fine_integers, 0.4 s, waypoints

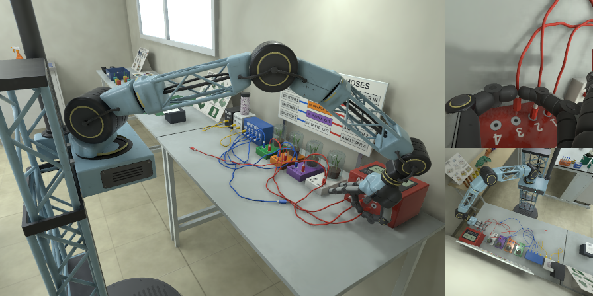R 781 -416 43, 2 34 -94, -6 94 34, 0, tips 0 -15 158, 30 116 165, 0 9 160, -30 116 164. Base. Camera -23 -839 659, 46 78 -43, 86 -51 0
78109,-41559,4252,-906,30618,5319,21,0,-1481,15796,3034,11557,16468,0,870,16015,-3034,11596,16447,0,0,0

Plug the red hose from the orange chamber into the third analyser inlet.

79153,-41651,4439,-906,30607,5313,0,0,-1157,15615,3034,11602,16372,0,329,15721,-3034,11968,16127,7,0,2
